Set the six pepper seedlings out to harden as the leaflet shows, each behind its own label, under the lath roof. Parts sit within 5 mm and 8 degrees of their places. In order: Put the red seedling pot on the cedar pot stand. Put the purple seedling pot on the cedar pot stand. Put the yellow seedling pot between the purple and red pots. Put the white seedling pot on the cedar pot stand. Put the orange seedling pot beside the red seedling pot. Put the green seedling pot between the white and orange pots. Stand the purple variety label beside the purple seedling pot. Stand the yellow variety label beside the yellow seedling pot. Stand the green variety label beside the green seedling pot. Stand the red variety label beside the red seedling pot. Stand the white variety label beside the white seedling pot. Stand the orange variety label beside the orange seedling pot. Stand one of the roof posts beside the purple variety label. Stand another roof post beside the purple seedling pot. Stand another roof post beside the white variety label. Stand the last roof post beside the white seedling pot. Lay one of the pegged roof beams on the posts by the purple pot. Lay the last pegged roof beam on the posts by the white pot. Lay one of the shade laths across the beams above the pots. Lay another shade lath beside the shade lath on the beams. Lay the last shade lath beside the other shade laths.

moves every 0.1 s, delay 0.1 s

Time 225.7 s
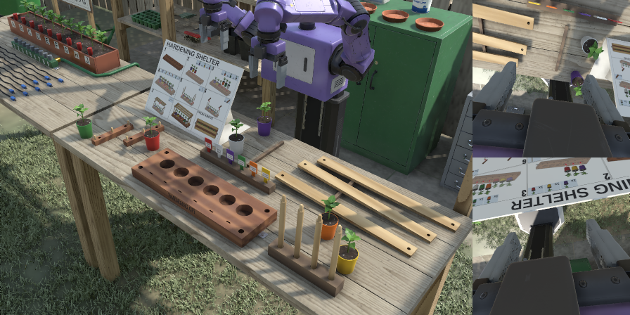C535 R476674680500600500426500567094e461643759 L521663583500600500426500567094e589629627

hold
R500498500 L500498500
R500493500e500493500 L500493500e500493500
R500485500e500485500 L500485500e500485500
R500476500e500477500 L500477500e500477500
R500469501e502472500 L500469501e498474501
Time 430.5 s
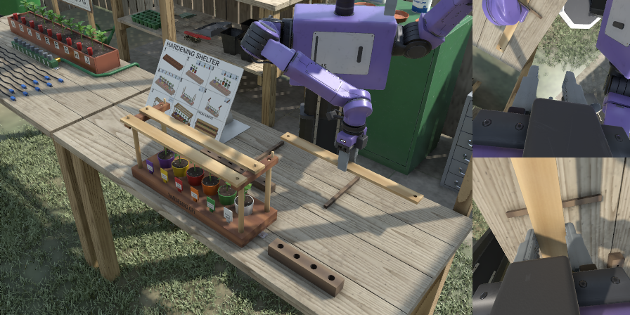C535 R580720554499600501433500425039e512630587 L605611585500600500528500596036e676594608

R422467507500500500500e434483539
R422467507e437488544
R421467507e440493549
R422467508e444498552
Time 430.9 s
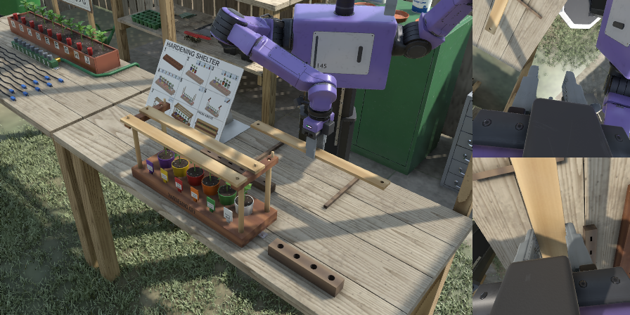C535 R555709556499600500433500425039e489624599 L605611585500600500528500596036e676594608

R422467508e449502554
R422467507500500500500e455506554
R422467507e460510554
R421467507e466514552
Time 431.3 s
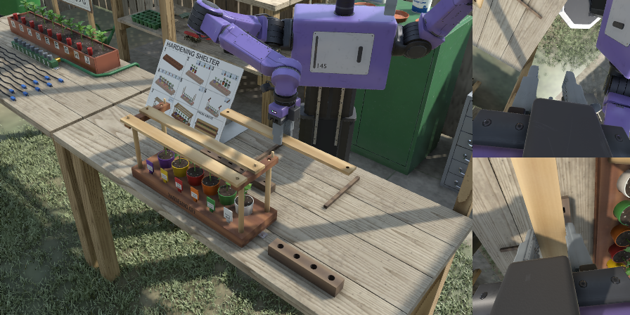C535 R529698559500600500433500425039e472625616 L605610585500600500528500596036e676594608

R422467507
R422468507
R425470507500500500500
R431478507
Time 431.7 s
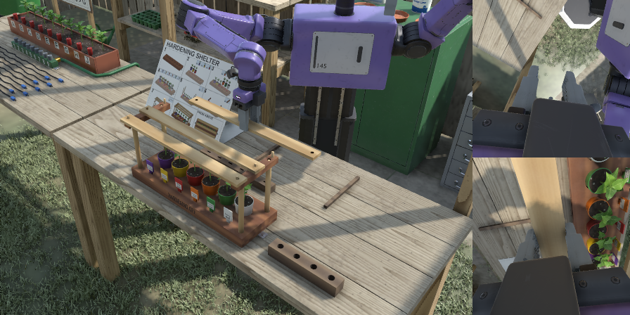C535 R504687560500600500433500425039e461629633 L605611585500600500528500596036e676594608

R440487506
R457500504
R473510502
R488512501
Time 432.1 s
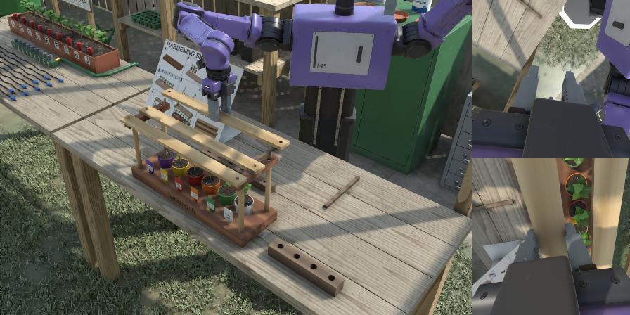C535 R484682562501600499433500425039e457635642 L605610585500600500528500596036e676594608

R496507500
hold
hold
hold
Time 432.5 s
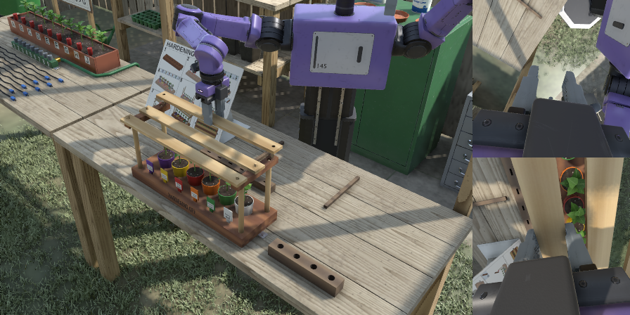C535 R481685562500600500433500425039e456636643 L605611585500600500528500596036e676594608

R500500500
R500500500500501500500
R500501500500502500500
R500502500
R500503500500500500500
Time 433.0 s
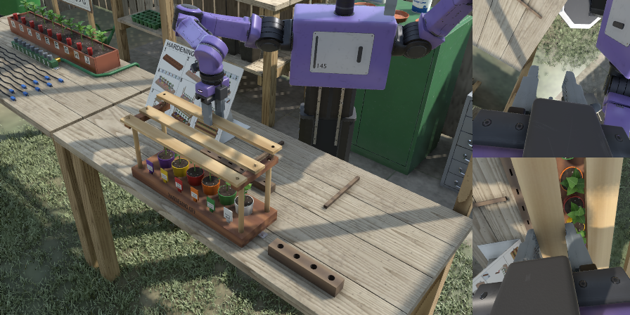C535 R481685562500600500432500426039e456636643 L605611585500600500528500596036e676594608

hold
hold
R500500500500499500500
hold
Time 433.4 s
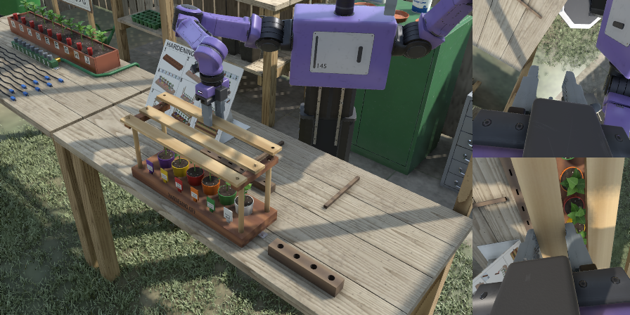C535 R480686562500600500433500426039e456636643 L605610585500600500528500596036e676594608

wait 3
R500501501
R500503501
R500505500
R500507500
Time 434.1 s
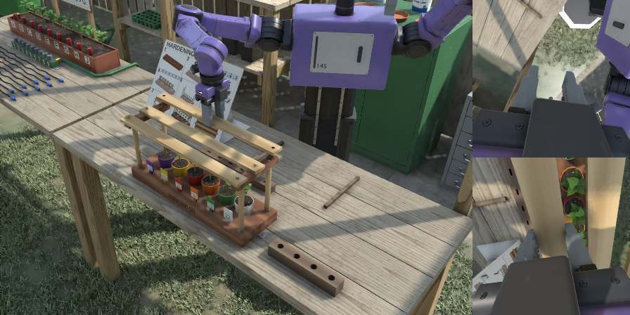C535 R480686562500600500433500426039e456637643 L605611585500600500528500596036e676594608

R500507500
R500507500
R500507500
R500507500
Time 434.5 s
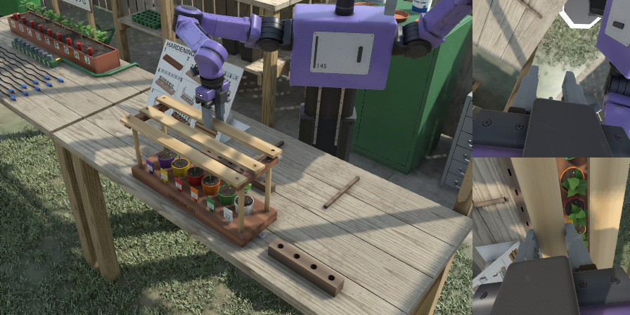C535 R480688562500600500433500426039e456637643 L605610585500600500528500596036e676594608

R500507500
R501506500
hold
hold
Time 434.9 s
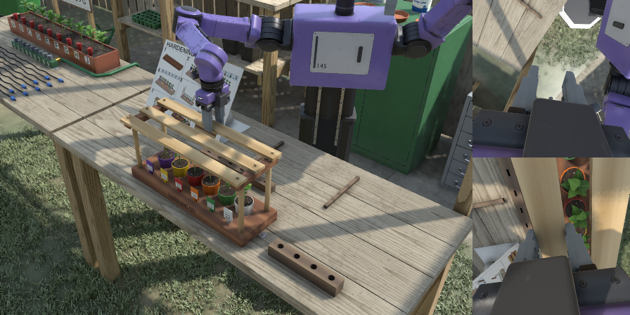C535 R480691562500600500433500426039e456638643 L605610585500600500528500596036e676594608

hold
hold
R500501500500500500519
hold
hold
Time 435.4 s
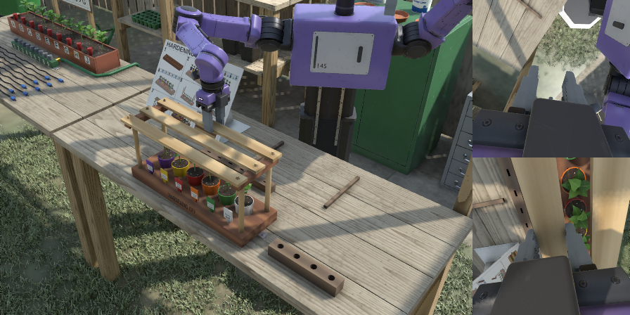C535 R481691562500600500433500426047e456638643 L605610585500600500528500596036e676594608

hold
R500498500
R500489500e499502501
R498478501e500499501
